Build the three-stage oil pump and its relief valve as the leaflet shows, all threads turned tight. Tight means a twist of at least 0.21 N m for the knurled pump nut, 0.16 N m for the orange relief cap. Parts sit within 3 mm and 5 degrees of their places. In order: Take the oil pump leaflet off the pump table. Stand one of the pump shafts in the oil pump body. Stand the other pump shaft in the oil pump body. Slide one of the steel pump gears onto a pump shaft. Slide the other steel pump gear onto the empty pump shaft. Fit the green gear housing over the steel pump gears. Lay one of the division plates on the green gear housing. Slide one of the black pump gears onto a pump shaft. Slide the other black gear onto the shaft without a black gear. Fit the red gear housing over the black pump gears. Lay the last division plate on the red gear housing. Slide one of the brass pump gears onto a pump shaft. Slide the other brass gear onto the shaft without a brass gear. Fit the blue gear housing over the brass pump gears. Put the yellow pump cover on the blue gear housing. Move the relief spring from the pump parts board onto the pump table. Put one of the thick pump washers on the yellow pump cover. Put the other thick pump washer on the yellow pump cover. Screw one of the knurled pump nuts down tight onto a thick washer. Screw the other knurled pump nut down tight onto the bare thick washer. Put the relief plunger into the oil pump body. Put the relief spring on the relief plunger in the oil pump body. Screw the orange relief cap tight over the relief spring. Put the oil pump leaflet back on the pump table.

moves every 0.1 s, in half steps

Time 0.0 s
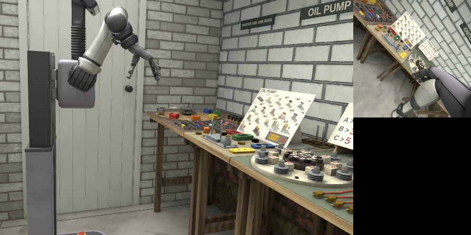C509 R473510520500600500596500529081t513490603i518589604m503590605r489590602e435454581

R498498502
R498494502
R498480502e500482500
R500460502e500464500
R500442502e500448500
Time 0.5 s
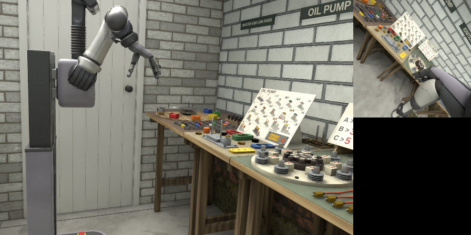C509 R473508520500600500596500529081t513490603i518589604m503590605r489590602e435452581

R498432502e498442500
R498434502e498442500
R498444502e500444500
R500462502e504452497
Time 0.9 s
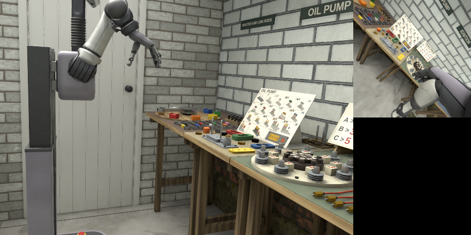C509 R473498520500600500596500529081t513490603i518589604m503590605r489590602e435444581

hold
hold
hold
hold
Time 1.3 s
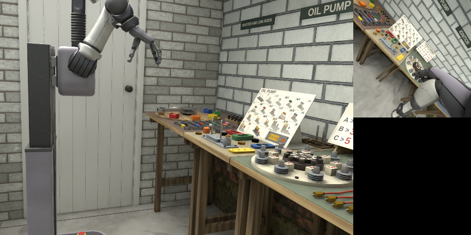C509 R473496520500600500596500529081t513490603i518589604m503590605r489590602e435440581

hold
B502498502
R498498502 B508495507
B515489514
B523484520
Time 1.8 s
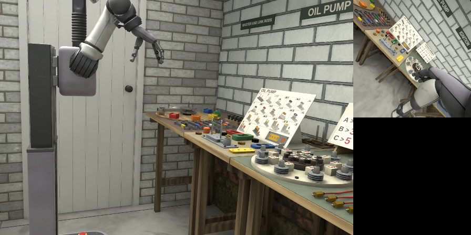C509 R477495521500600500595500531081t513490603i518589604m503590605r489590602e439440581

B529479526
B536475532
B542471538
B547468542
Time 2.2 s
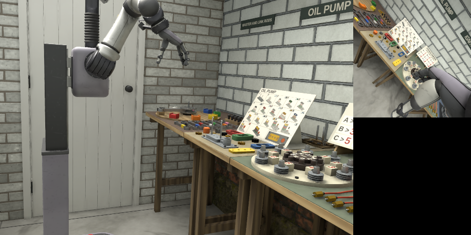C509 R502496525500600500592500539081t513490603i518589604m503590605r489590602e458440581

B551466546
B555464549
B558462551
B560460553
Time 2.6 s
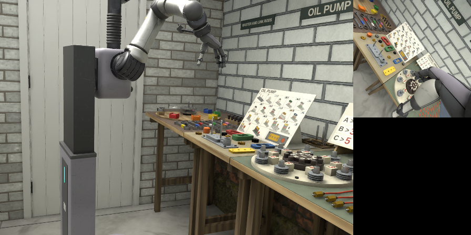C509 R538496536500600500585500552081t513490603i518589604m503590605r489590602e486440586

B560460554
B560460553
B559461552
B557462551
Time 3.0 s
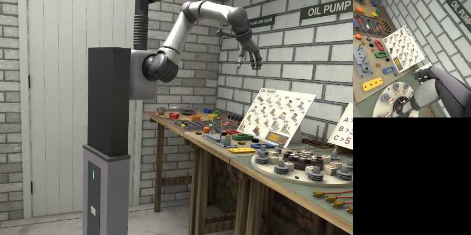C509 R576496555500600500576500565081t513490603i518589604m503590605r489590602e517440596

B554464548
B550467544
B545470540
B540473536
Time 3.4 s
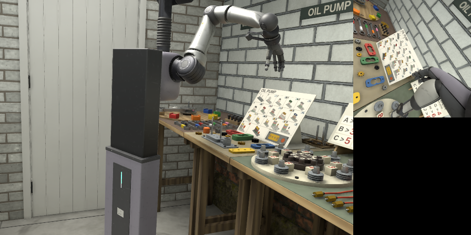C509 R606496576500600500567500574081t513490603i518589604m503590605r489590602e541440608

B534477531
B527481525
B519486518
B512491511
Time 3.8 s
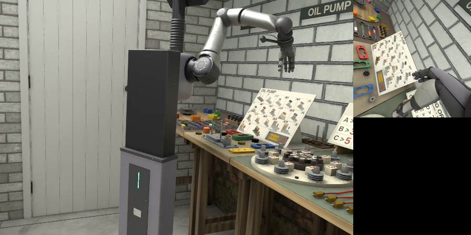C509 R622496589500600500561500579081t513490603i518589604m503590605r489590602e554440617

B506496505
hold
hold
hold
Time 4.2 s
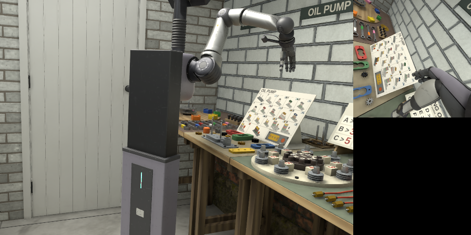C509 R623496591500600500560500580081t513490603i518589604m503590605r489590602e556440618

hold
hold
hold
hold
hold
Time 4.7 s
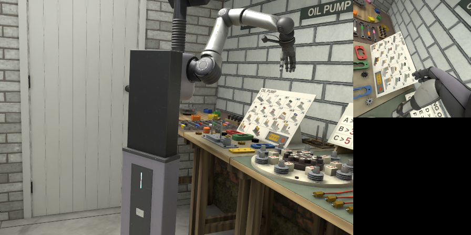C509 R623496590500600500560500580081t513490603i518589604m503590605r489590602e556440617

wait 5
R500498502
R507500503497500496500
R519502503496500490500
R533502504493502485500e502500498
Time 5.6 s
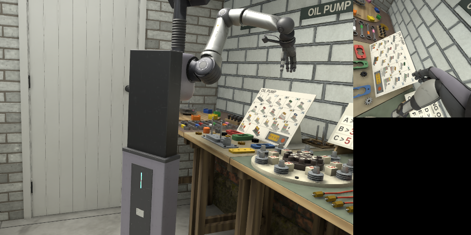C509 R624496591501600499560500580081t513490603i518589604m503590605r489590602e557440618

R550502507490504479500e501498496
R565502509487504472500e501498494
R579500513484506466500e503498495
R592496514481508461500e503500495
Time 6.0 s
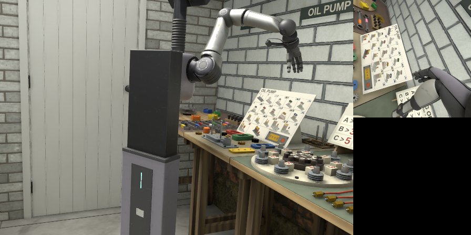C509 R634497591514599493562497579081t513490603i518589604m503590605r489590602e557440617

R601490519480512457500e503500495
R608484524480516453500e503500495
R610476527481520451500e503498495
R609470530481524449500e505498495
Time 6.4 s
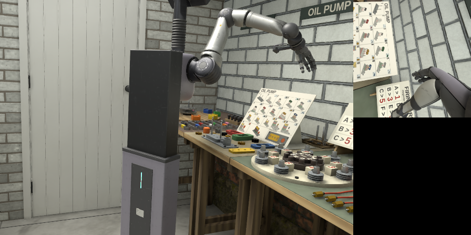C509 R651495594535592482566490575081t513490603i518589604m503590605r489590602e558440616

R603466533481530449500e505498493
R593462534483536452500e505498493
R581460535486540456500e505498491
R565462535487546462500e505500491
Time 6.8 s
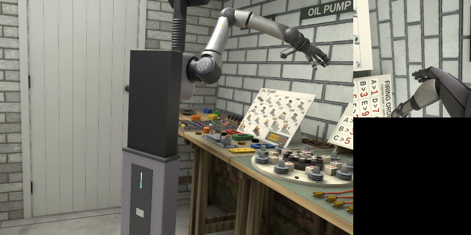C509 R667489599553578466573478564081t513490603i518589604m503590605r489590602e559440616

R547470538491548469500e508500490
R530480545492550479500e512500490
R516496558496550489500e522502486
R501514577499546504500e533506482
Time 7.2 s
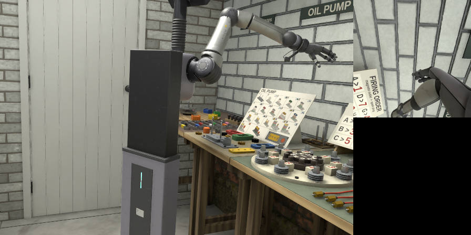C509 R674486605552568449584469545081t513490603i518589604m503590605r489590602e560439613

R489538601503536520500e548514475
R481550621510524535500e563520467
R472552631518514546500e574526457
R464542628525504552500e577530452
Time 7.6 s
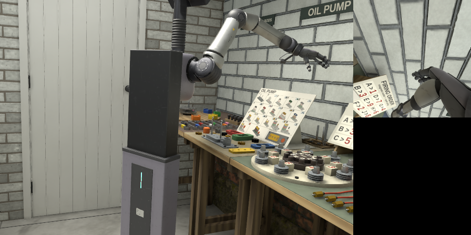C509 R672493622534576445593480530081t513490603i518589604m503590605r489590602e569442609

R456526617530498556500e574534448
R451508602534492557500e570536449
R449492582536490557500e564538448
R450478564538488554500e556538450
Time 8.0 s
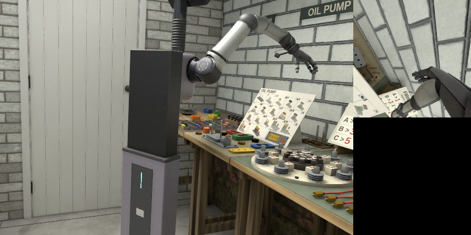C509 R664496639510591459595504531081t513490603i518589604m503590605r489590602e580447602

R453468545537486550500e551538453
R456462528537484546500e543536456
R460460515534484541500e536532461
R466462504531484535500e529526467
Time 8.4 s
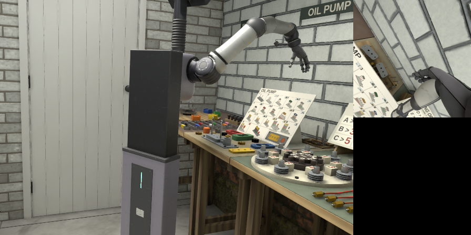C509 R657492645488596476589521540081t513490603i518589604m503590605r489590602e587453595

R471464499526486530500e524524474
R479470496520488523500e519520478
R483478495515492518500e516516485
R489486496
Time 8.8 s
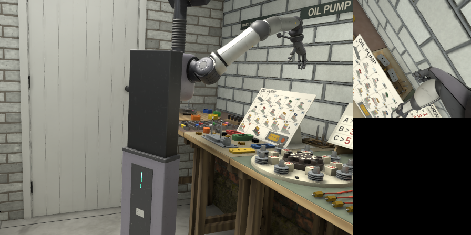C509 R653487645475596487583528549081t513490603i518589604m503590605r489590602e590456591

hold
hold
hold
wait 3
R494496501
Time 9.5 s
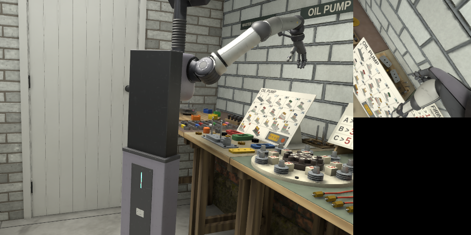C509 R653486645473596489581529550081t513490603i518589604m503590605r489590602e591456591

hold
hold
hold
hold
R500510510t500506501i500494501m500493500r500493500
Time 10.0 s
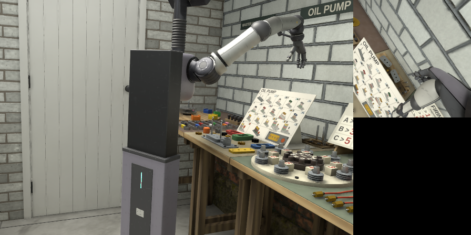C509 R652486645473596489582529550081t513490603i518589604m503589605r489590602e590456591

R504524524t500512501i500488501m500488500r500488500
R510546545t500512501i500487501m500488500r500488500
R513566563t500512500i500489500m500488500r500488500
R512584569502500500500t500511500i500489500m500488500r500488500
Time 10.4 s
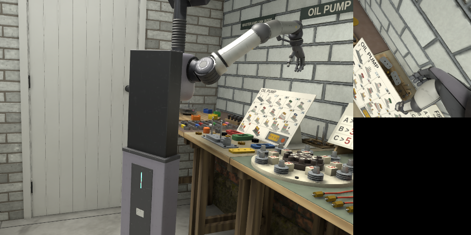C509 R654493652473596488581529550056t513505605i518573606m503574605r490574602e592458595

R507594566t500501500i500501500m500499500r500495500
R500592547t500512499i500494499m500497499r500495500
R493582528t500502500i500497500m500496500r500497500
R490564512t500504500m500495500
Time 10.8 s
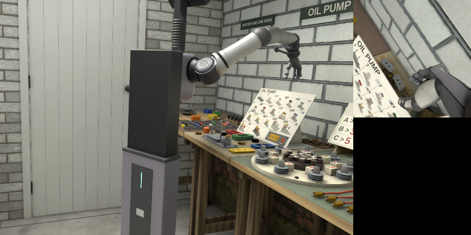C509 R654507659473596489581529550043t513512604i518567605m503568605r490567602e594462599

R489544504t500504500i500497500m500499500r500498500
R490524502t501520496i500489498m500496499
Rt500501500i500499500m500499500
Rt500495500m500499500
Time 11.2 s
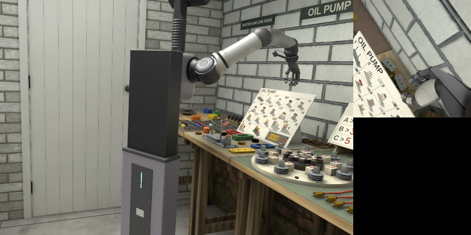C509 R653512659473596489581529550031t513521604i518562605m503566605r490566602e594462598

hold
hold
hold
hold
Re509510492
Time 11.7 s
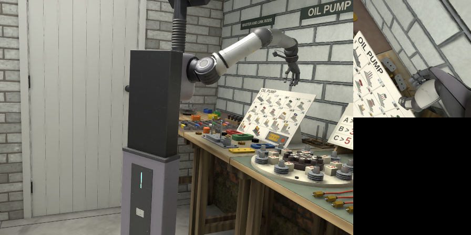C509 R653512659473596489581529550040t513513604i518566606m503566605r490566602e594462598

Re514520487
Re519528482
Re521532482
Re521534482
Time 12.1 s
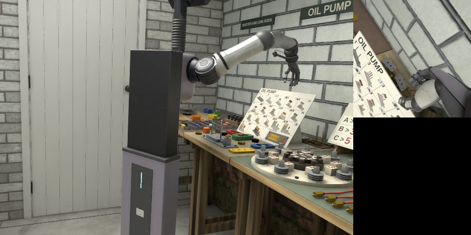C509 R653512659473596489581529551040t513513604i518566606m503566605r490566602e597465596

hold
hold
hold
hold
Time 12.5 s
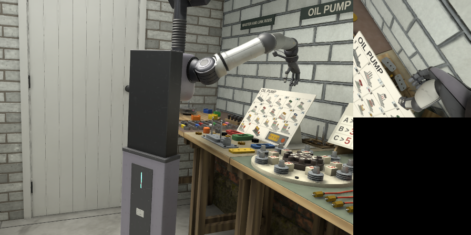C509 R653512659473596489582528550040t513513604i518566606m503566605r490566602e599468594

hold
R493508495t500501501i500498500m500499501r500498500
R486520492t500510501i500489500m500491501r500490500
R480528491t500512500i500488500m500488500r500488500
R478532490t500506499i500496499m500498499r500494500
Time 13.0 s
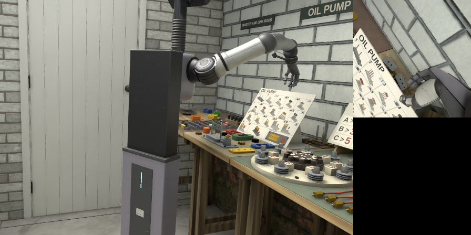C509 R652514659473596489582529550025t513520605i518557606m503559606r490558602e599468592

R480534491t502519494i500489497m500494498r500496500e508512474
R485538495t500503499i500496499m500498499
R489542498t501515495i499489497m500493498
R494542499t503523489i499485494m500491497
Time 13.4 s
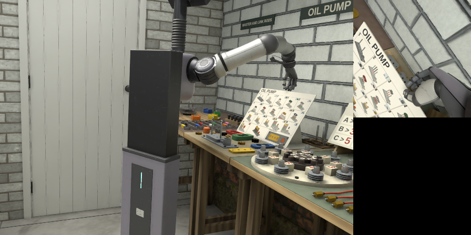C509 R650520657473596489581529550008t513532602i517549604m503554604r490554602e600470588

R496540499t500497501i500502501m500501501
R496538499t500497502i501504502m500502501r500495500
R496538499t500488504i501511504m500504503r500500499
Ri501516506r500501500
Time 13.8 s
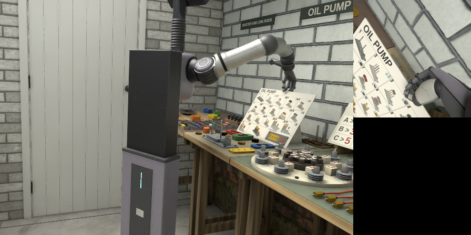C509 R649523658474596491582527551004t512530603i517539600m503554605r490552602e600471588

Ri501520507m500500501
Ri501524508r500501500
Ri501527507
Ri502529507
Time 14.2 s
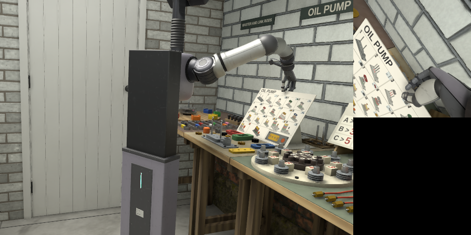C509 R649523657475596491582526551010t512525604i517540601m503554606r490554602e600471587

Rt500505500i501515506m500499499r500496500
Rt500506500i501508504r500495500
Ri501505504r500495500
Rt500505500i501505504r500501500
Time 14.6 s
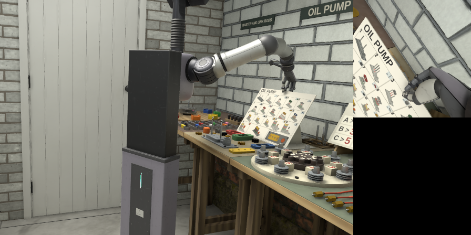C509 R649524658474596491582527551004t512528605i517536601m503553605r489550602e600471588

Rt500506499i501506504m500501500r500502500
Rt501508499
Rt501508499
Rt501505499
Rt502508497i500505502m500498500r500499500
hold
R497518496i501505502
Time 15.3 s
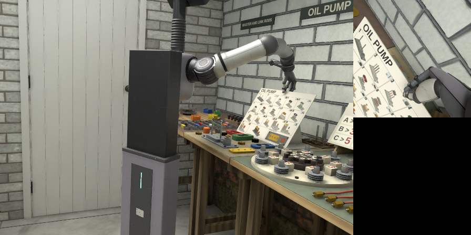C509 R649524658474596491582527551002t511530605i517535602m503553605r489551602e600471588

R488512492t501507498
R476506488i501506502r500499500
R463498484496500503500
R454484484i501505502
